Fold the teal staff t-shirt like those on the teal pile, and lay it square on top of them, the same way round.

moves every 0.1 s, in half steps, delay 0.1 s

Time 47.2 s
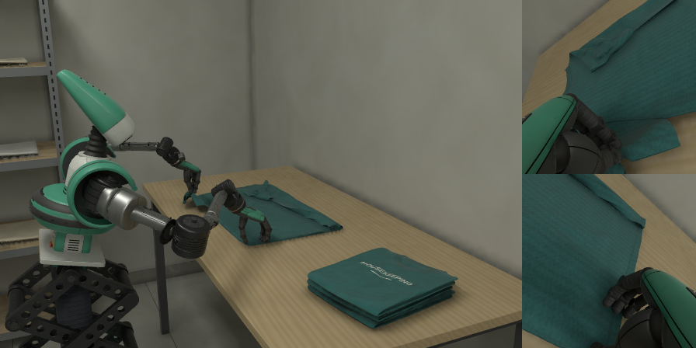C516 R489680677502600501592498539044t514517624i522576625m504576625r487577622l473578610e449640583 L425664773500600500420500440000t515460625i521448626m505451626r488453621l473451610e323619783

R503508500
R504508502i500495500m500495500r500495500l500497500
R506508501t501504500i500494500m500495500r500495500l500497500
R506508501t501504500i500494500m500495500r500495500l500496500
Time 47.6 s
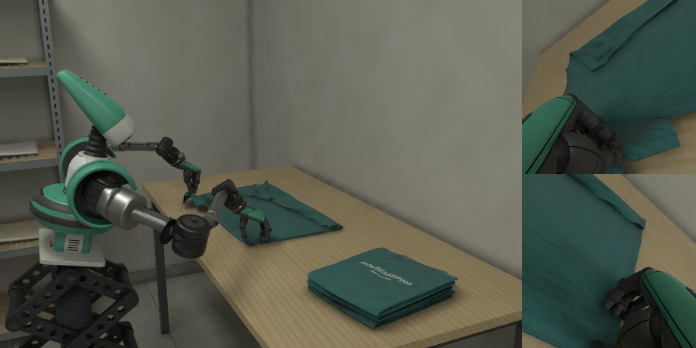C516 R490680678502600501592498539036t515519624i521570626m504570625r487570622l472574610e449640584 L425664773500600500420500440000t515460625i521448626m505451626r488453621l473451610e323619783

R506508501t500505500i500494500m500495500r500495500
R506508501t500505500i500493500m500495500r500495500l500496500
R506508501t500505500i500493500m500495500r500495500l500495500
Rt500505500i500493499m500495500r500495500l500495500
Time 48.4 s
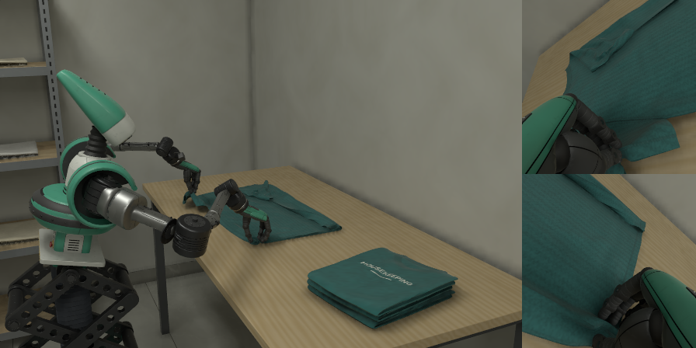C516 R492680678502600501592498539014t515527625i521556626m504557625r487557622l472562610e450640585 L425664773500600500420500440000t515460625i521448626m505451626r488453621l473451610e323619783

R506508501t500507500i500494500m500495500r500494500l500494500
Rt500508500i500493499m500495500r500494500l500494499
Rt500508499i500494498m500495500r500494499l501493499
Rt500504499m500495500l501494500
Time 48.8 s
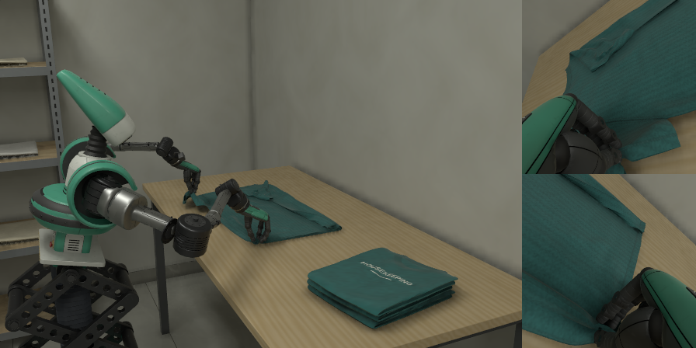C516 R492680679502600501592498539004t514532626i521550626m504552626r487549622l472553609e450640585 L425664773500600500420500440000t515460625i521448626m505451626r488453621l473451610e323619783

Rt501507498i500498499l500495500
Rt502522493i499490496m500496497r500499500
Rt504536484i498482492m500493495l500499500
Rt506543477i497477488m501490493
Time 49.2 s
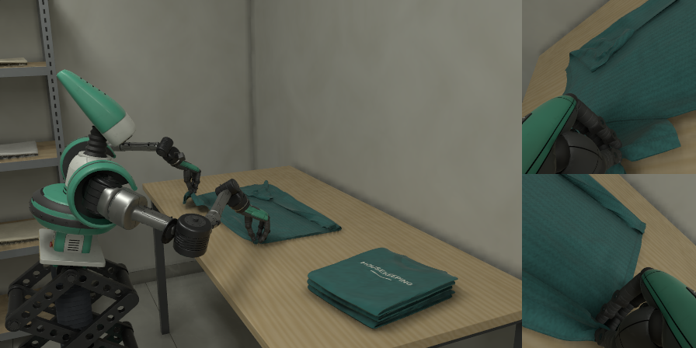C516 R492680679502600501592498539001t515535625i522551626m504551625r487547621l472549609e450640585 L425664773500600500420500440000t515460625i521448626m505451626r488453621l473451610e323619783

Ri497477488
R502508499i498476488
hold
R500500500m496490495
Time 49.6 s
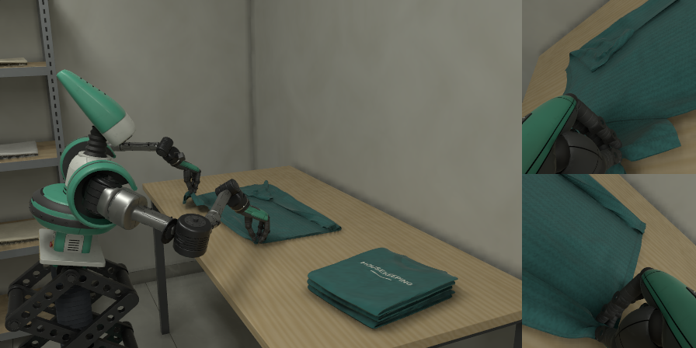C516 R492680679502600501592498539000t515535625i521551626m509551625r487547621l472549609e450640585 L425664773500600500420500440000t515460625i521448626m505451626r488453621l473451610e323619783

hold
R502498499m498489494
R503492498498500501500t506541478m501488494
R504486499498500504500
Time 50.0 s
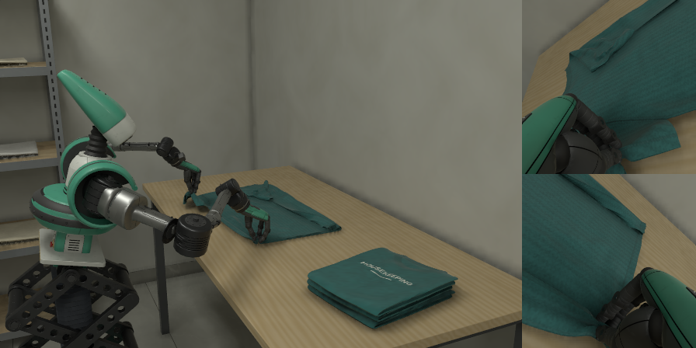C516 R493680679502600501592498539000t515536624i521551626m505551625r487547621l472549609e450640585 L425664773500600500420500440000t515460625i521448626m505451626r488453621l473451610e323619783

R504480502498500504500i497475487
R505478504498500507500
R507478502498500507500
R508480501496500508500
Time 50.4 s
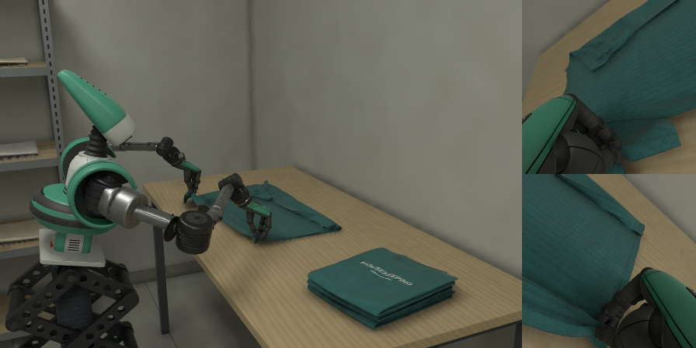C516 R494675679497600499592503539000t516536624i521552626m507551625r487547621l472549609e451637588 L425664773500600500420500440000t515460625i521448626m505451626r488453621l473451610e323619783

R508484504
R508486504498500504500
R504492502
hold
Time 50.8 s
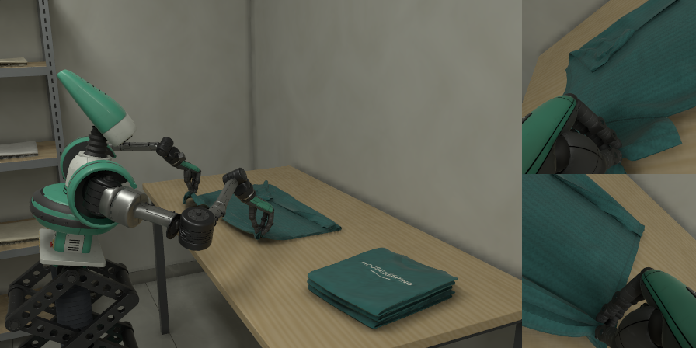C516 R495673680494600497592507539000t516536624i521552626m507551625r487547621l472549609e452636590 L425664773500600500420500440000t515460625i521448626m505451626r488453621l473451610e323619783

hold
hold
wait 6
R503498500498500501500 L505492504500502500500
R503496500500500503500 L512484506
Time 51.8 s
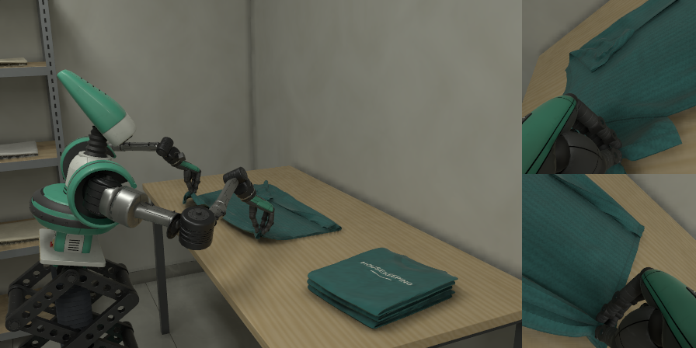C516 R495673680494600497592506539000t516536624i521552626m507551625r487547621l472549609e452636590 L425664773500600500420500440000t515460625i521448626m505451626r488453621l473451610e323619783

R504496502500500503500 L519482508500504500500
R504496502500500503500 L521482507500504500500
R507496502498500504500 L519482508500504500500
R506496501 L519480508500504500500
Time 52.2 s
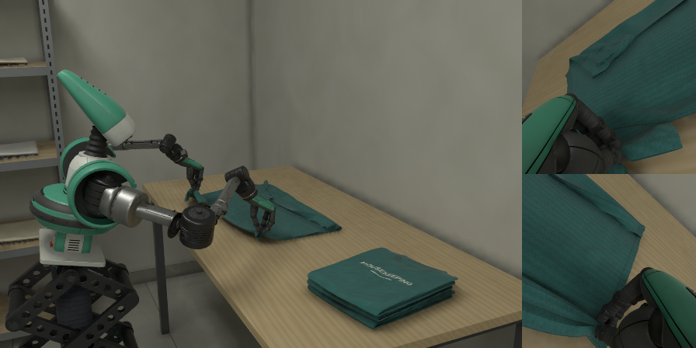C516 R496672680492600497592509539000t516536624i521552626m507551625r487547621l472549609e453636592 L429660775500600500419500442000t515460625i521448626m505451626r488453621l473451610e327620784

R506496501 L523480510500504500500
R506496501500500503500 L524480512500506500500
R507496502498500504500 L526482510500506500500
R508496504498500504500 L527484512502506499500
